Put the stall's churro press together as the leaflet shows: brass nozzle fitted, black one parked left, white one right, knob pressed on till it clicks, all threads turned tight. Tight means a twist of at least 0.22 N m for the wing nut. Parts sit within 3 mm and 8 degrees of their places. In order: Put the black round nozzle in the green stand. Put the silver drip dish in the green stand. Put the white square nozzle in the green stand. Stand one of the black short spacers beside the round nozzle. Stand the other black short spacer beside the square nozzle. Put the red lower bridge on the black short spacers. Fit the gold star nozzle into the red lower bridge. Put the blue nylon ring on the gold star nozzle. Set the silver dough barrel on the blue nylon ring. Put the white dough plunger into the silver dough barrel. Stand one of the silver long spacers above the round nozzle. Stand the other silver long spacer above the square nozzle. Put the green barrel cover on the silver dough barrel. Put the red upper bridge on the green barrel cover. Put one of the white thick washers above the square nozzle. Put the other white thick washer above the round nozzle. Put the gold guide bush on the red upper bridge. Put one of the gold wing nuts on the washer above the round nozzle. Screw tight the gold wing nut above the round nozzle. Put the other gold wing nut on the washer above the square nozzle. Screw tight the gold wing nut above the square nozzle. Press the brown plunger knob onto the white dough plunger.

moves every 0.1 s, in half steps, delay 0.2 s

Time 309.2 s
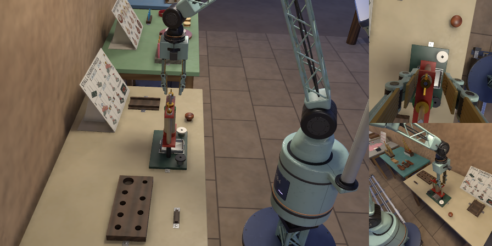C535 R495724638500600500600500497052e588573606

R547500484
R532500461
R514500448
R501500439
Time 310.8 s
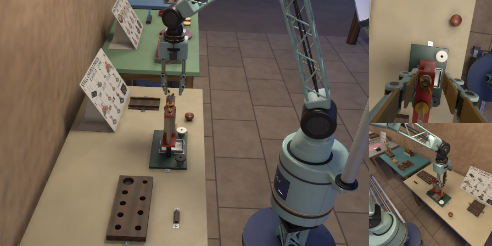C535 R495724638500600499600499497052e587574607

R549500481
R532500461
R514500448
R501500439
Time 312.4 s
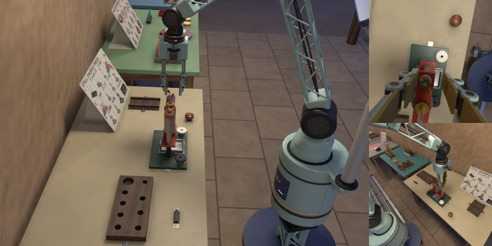C535 R495725639500600499600500497052e588574607

R549500481
R532500461
R512500448
R501500439
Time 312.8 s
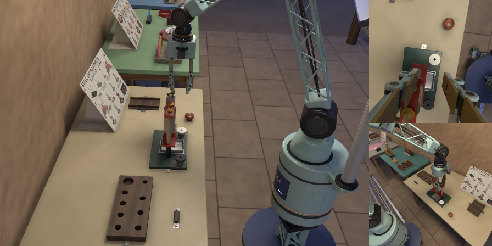C535 R504725640499600499600501497052e594571606

R492500440
R476500455
R458502471
R449502497
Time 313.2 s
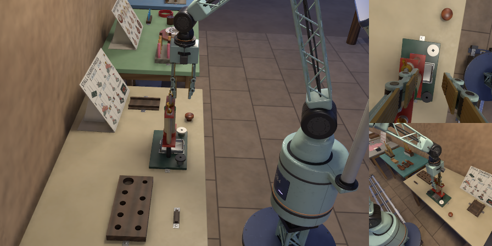C535 R505725628500600501600500497052e596570601

R453502518
R468500541
R487502554
R501500558
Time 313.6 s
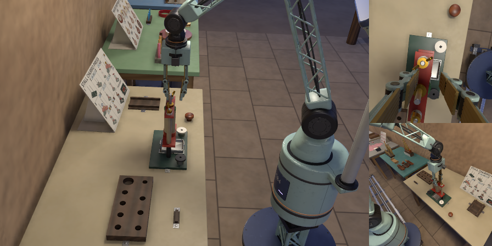C535 R496725626501600501600499497051e589572601

R507500558
R524500545
R540500528
R551500503
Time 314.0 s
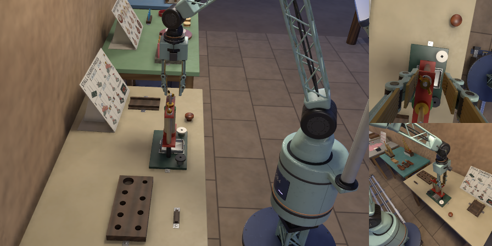C535 R495725638500600499600500497052e587574607

R547500482
R530500462
R514500448
R501500439
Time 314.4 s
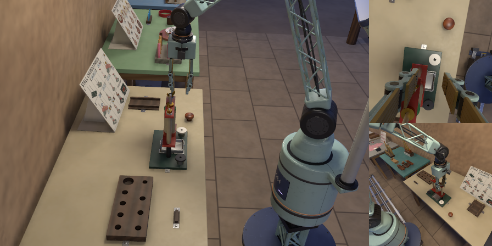C535 R504725640499600499600501497052e594571606

R492500440
R476502455
R460502470
R449502497
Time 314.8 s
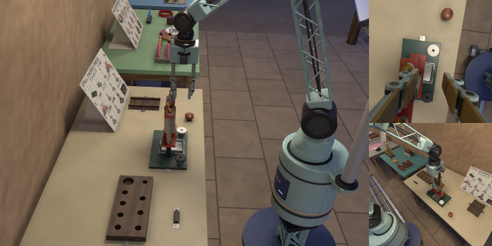C535 R505725627500600501600500497052e595570600

R451500519
R468500541
R488502550
R498500536
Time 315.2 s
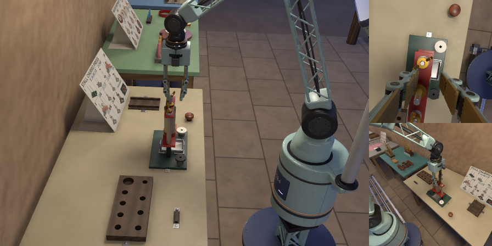C535 R496725626501600501600499497051e589573601

hold
hold
hold
R500500500502494499500
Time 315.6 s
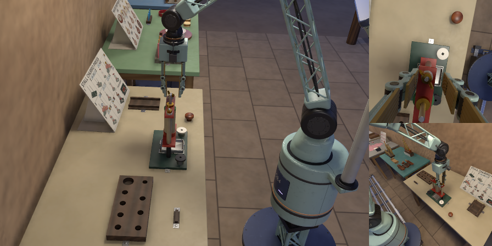C535 R494725633500600499600500497052e587574605

R499502498500488500500
R498502499500480500500
R496502499500472500500
R494502500500466500500
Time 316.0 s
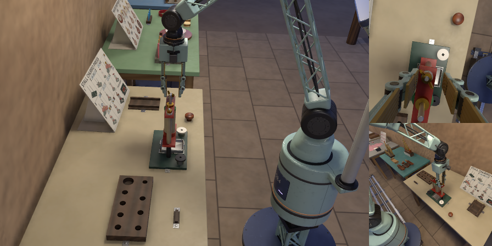C535 R494725633500600500600500501052e587574604

R494504500500464500500
R496502501500464500500
R496502501500466500500
R496502501500470500500
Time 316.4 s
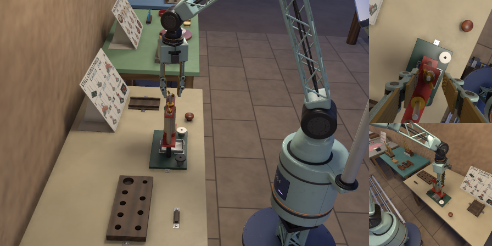C535 R493726633500600500597500524052e586574605

R496502499500476500500
R498500499500486500500
R500500500501492502500
hold
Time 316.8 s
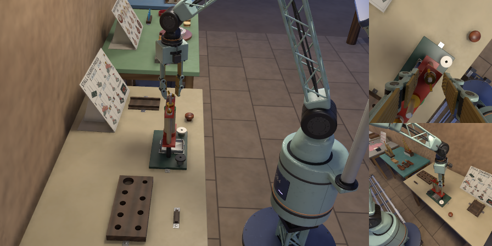C535 R492726633501600500589500545052e585574605

R500500500
R498500501500500500500
R500500500500500500460
R500500500500500500460
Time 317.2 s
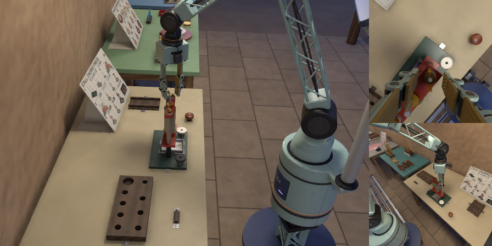C535 R492726633500600500587500549052e585574605

R500500500500500500460
R498500501500500500460
R500500500500500500468
hold
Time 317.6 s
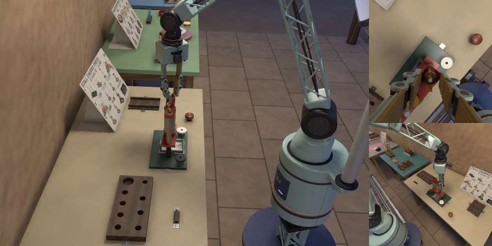C535 R492726633500600500587500549032e585574605

R500500500500506500500
R500500500500534500500
R500500500500564500500
R500498500500580500500
